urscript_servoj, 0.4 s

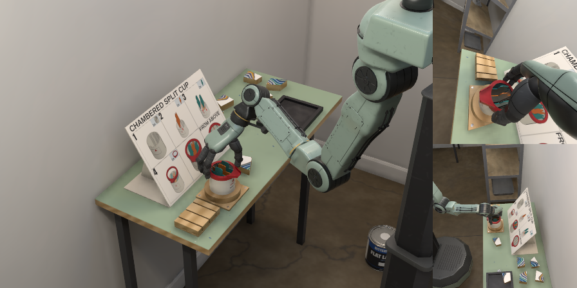R joints 10 15 95 36 -98 -70, 580 38 108, 3 -2 -100, 37 93 -1, 90, tips 19 3 149, 31 113 150, 8 112 150, -13 52 67. Torso joints 778. Camera -569 1154 1390, 58 -55 -60, -70 -71 -2
servoj([0.1674, 0.2574, 1.6607, 0.6208, -1.7054, -1.2177])
rq_move(57)
set_thumb([0.019, 0.003, 0.149])
set_index([0.031, 0.113, 0.150])
set_middle([0.008, 0.112, 0.150])
set_ring([-0.013, 0.052, 0.067])
set_torso([0.778])

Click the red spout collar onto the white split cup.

servoj([0.1670, 0.2594, 1.6678, 0.6217, -1.7125, -1.2123])
rq_move(12)
set_thumb([0.020, -0.008, 0.149])
set_index([0.030, 0.121, 0.150])
set_middle([0.008, 0.120, 0.150])
set_ring([-0.013, 0.049, 0.078])
